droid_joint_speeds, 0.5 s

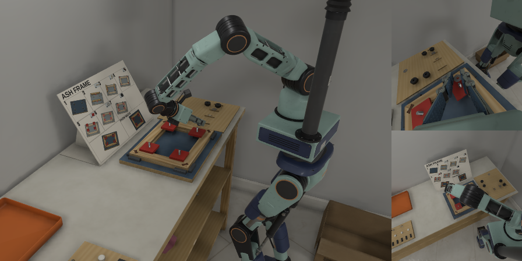R joints -66 55 -25 93 -13 80 -34, 361 172 89, -9 -81 -58, -99 11 -1, 22. Torso joints 401. Base. Camera -371 1192 772, 51 -70 -50, -80 -61 4

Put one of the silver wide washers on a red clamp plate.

[0.03, -0.17, 0.02, 0.13, 0.05, -0.20, -0.02, 0.87, 0.000, 0.000, 0.000, 0.000]
